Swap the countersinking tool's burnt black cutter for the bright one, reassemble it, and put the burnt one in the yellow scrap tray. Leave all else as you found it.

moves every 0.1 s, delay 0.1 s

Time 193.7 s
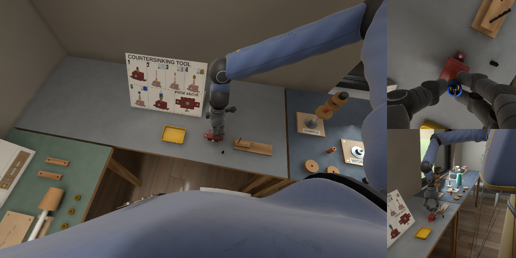C563 R524701356502600500507499400010t500484677i515517678m485515678e619568365

R501499498501549501500
R500499498501549501500t500508497i500493498m500495498
R500499497501549501500i500493497m500494498e511509492
R500499497501550500500t500509496
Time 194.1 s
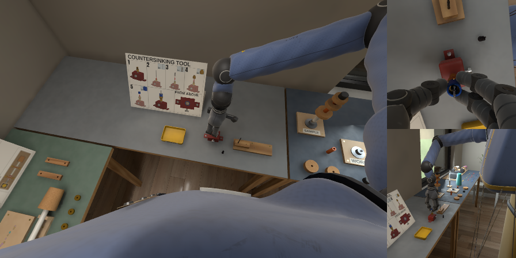C563 R525701356500600500439500421009t500483677i515516678m485514678e622572362

R499499498500550500500m500495498
R499499497500550500500e507511493
R499499497500550500500
R498499497500550500500e505508495
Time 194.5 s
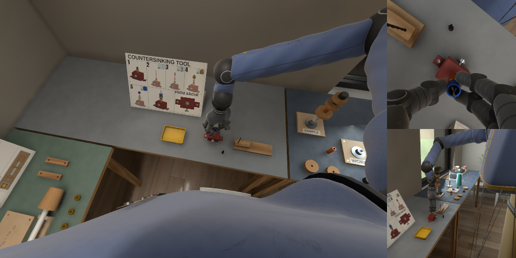C563 R525701356500600500402500482009t500483677i515515677m485514678e625576360

R498499497500550500500
R497499497500549500500
R497499498500549500500e504508495
R497499498501549500500
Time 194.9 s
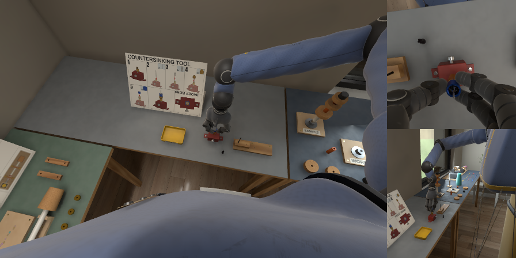C563 R525701355500600500415500553009t500483677i515515677m485515678e626580358

R496499498501548500500
R496499498500547500500i500496499e503508496
R497499499500545500500t500507498i500497500m500496499e502505497
R497499499500533500500t500502500i500499500m500498500e500496501
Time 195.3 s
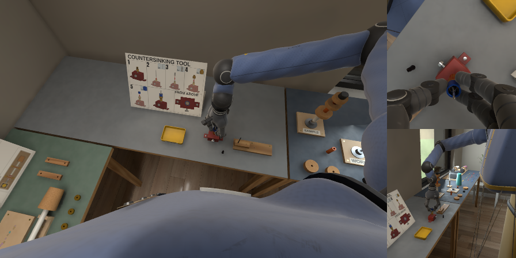C563 R525701355500600500469500595009t500483677i515515677m485515678e626583357

R497499499500519500500t500499500i500501500m500501500e498487505
R497499500500508500500t500498500i500502500m500502500
Rt500497499i500504499m500502499
Rt500496499i500505499m500503499
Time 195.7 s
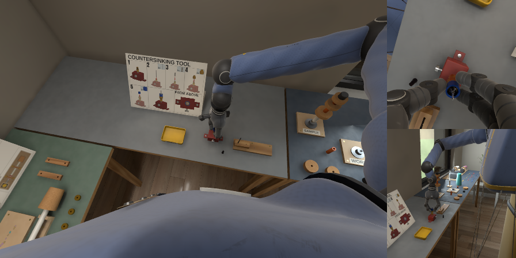C563 R524701355500600500486500599014t500480677i515517677m485518678e625580359

Ri500502500m500503500
R500499498501499500500t500498500
R500499498501494500500i500501501m500502500
R500499499500486500500i500502501e503495500
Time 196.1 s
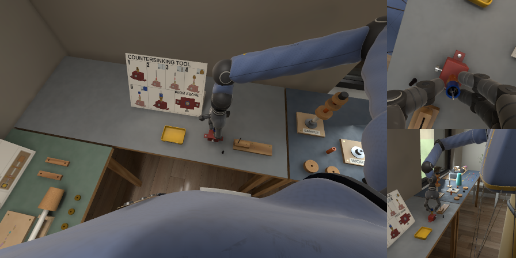C563 R525702355500600501482500598020t500477676i515519677m485520678e625580359

R500499499500472500500m500501500
R500499500500459500500
R500499500500453500500i500501500e501491502
R500499500500452500500
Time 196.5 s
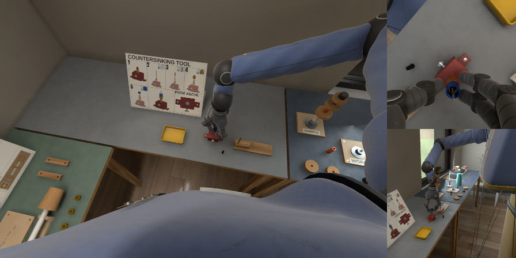C563 R525702355500600500435500576021t500477676i515521678m485521678e624577360

R500499500500452500500
R500499500500452500500e500491502
R500499500500452499500
R499499500500452499500
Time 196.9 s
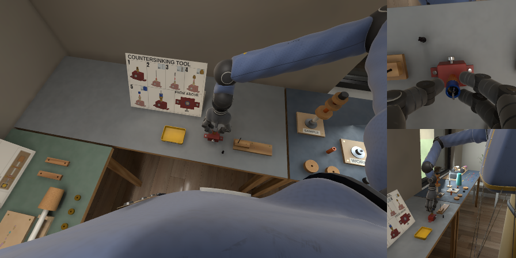C563 R525702355500600500401500514021t500477676i515521678m485521678e623573362

R499499500500452500500e498490503
R499499500500452500500
R499499501500452500500
R499500500500452500500e497491503
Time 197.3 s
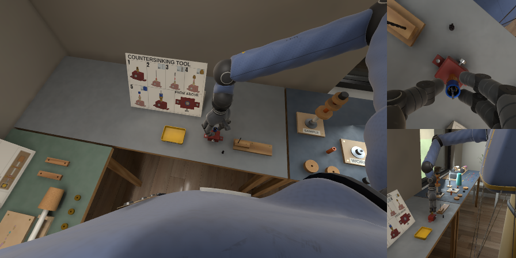C563 R525702356500600500416500446021t500477676i515521678m485521678e621569363

R498499500500452500500
R498499500500452500500
R498499500500451500500
R498499499500450500500e496489504
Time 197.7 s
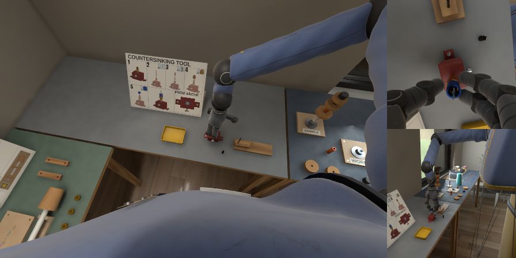C563 R525702356500600500472500404021t500477676i515521678m485521678e619565365

R498499499500450500500
R498499499500450500500
R498499499500450500500e493490504
R498499498500450500500
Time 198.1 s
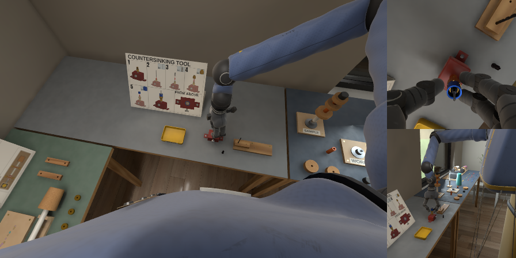C563 R524702356500600500544500410021t500477676i515521678m485521678e616561368

R498499498500450500500e492487505
R498499498500450500500
R498499498500450500500
R499499497500450500500
